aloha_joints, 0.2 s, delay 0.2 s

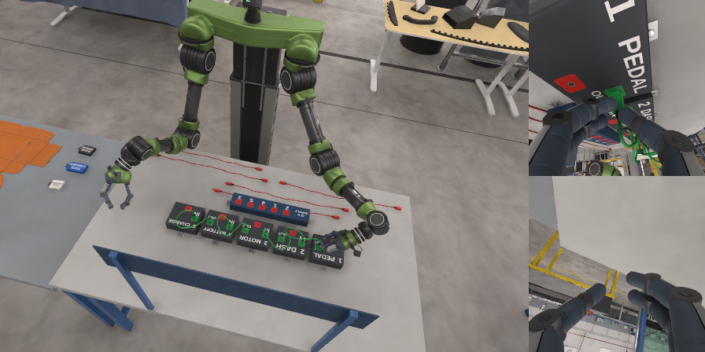R joints 11 19 110 -20 -62 -122, 709 -341 174, 69 10 -72, -45 84 -31, 23, tips 0 -21 145, 12 19 146, -12 19 146. L joints 40 45 54 61 -97 138, 618 474 85, -8 -60 -80, 91 -36 19, 6, tips 0 10 145, 12 -9 145, -12 -17 146. Torso joints 586. Base. Camera 1242 272 1203, -63 -8 -78, -22 97 8
[0.703, 0.793, 0.946, 1.073, -1.697, 2.414, 0.05, 0.000, 0.010, 0.145, 0.012, -0.009, 0.145, -0.012, -0.017, 0.146, 0.189, 0.335, 1.923, -0.346, -1.088, -2.127, 0.18, 0.000, -0.021, 0.145, 0.012, 0.019, 0.146, -0.012, 0.019, 0.146, 0.586, 0.000, 0.000, 0.000]

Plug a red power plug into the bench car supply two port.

[0.767, 0.830, 1.069, 1.103, -1.800, 2.466, 0.20, 0.000, 0.022, 0.145, 0.012, -0.021, 0.147, -0.012, -0.021, 0.147, -0.033, 0.335, 2.077, -0.493, -1.166, -2.198, 0.19, 0.000, -0.021, 0.145, 0.012, 0.019, 0.146, -0.012, 0.020, 0.147, 0.587, 0.000, 0.000, 0.000]
